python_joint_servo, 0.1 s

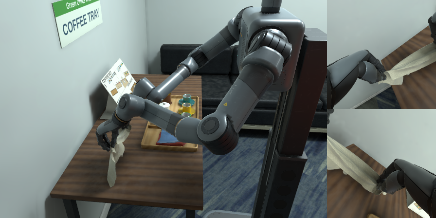R joints 45 22 -68 78 15 -61 73, 625 6 189, 0 2 -100, 100 4 0, 0, tips 16 37 124, 24 52 125, 6 53 125, -13 48 121. L joints 28 49 -48 99 23 -59 58, 617 212 235, 0 -2 -100, -100 -4 0, 0, tips 16 -39 125, 24 -55 125, 6 -53 125, -13 -47 121. Torso joints 883. Base. Camera 260 1018 868, 15 -86 -49, -99 -16 -2
right.servo_j([0.777, 0.390, -1.189, 1.354, 0.262, -1.063, 1.269])
right.gripper.move(0.000)
right.move_thumb(0.016, 0.037, 0.124)
right.move_index(0.024, 0.052, 0.125)
right.move_middle(0.006, 0.053, 0.125)
right.move_ring(-0.013, 0.048, 0.121)
left.servo_j([0.483, 0.852, -0.834, 1.730, 0.408, -1.030, 1.011])
left.gripper.move(0.000)
left.move_thumb(0.016, -0.039, 0.125)
left.move_index(0.024, -0.055, 0.125)
left.move_middle(0.006, -0.053, 0.125)
left.move_ring(-0.013, -0.047, 0.121)
torso.move(0.883)
base.move(0.000, 0.000, 0.000)

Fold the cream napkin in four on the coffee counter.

right.servo_j([0.743, 0.401, -1.200, 1.383, 0.226, -1.065, 1.292])
right.move_thumb(0.018, 0.051, 0.120)
right.move_index(0.023, 0.043, 0.122)
right.move_middle(0.006, 0.050, 0.123)
right.move_ring(-0.013, 0.047, 0.121)
left.servo_j([0.445, 0.870, -0.851, 1.763, 0.372, -1.014, 1.046])
left.move_thumb(0.018, -0.054, 0.120)
left.move_index(0.023, -0.047, 0.123)
left.move_middle(0.006, -0.048, 0.123)
left.move_ring(-0.013, -0.048, 0.121)
